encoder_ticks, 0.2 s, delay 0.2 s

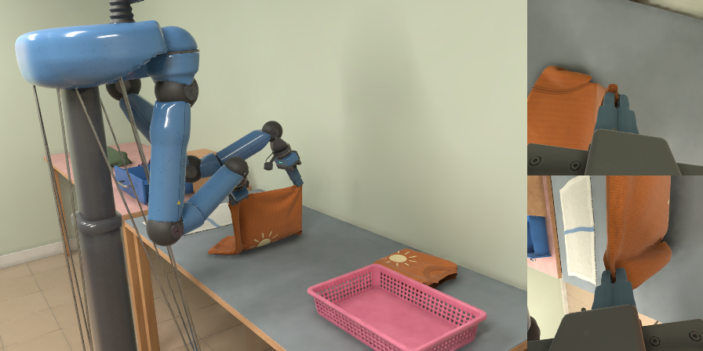R joints -20 -20 133 33 -78 23, 348 11 224, 30 68 -67, 13 -72 -68, 4. L joints -21 26 90 -3 -92 20, 628 20 228, 40 -9 -91, -2 -100 9, 4. Torso joints 773. Base. Camera -476 -1512 759, 51 82 -25, 84 -54 -6
1816,1815,3565,2425,1165,2313,4,1809,2339,3077,2008,1000,2276,4,773,0,0,2048

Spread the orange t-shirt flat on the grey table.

1754,1831,3555,2387,1191,2365,0,1836,2324,3102,2019,991,2251,6,773,1,-21,2048
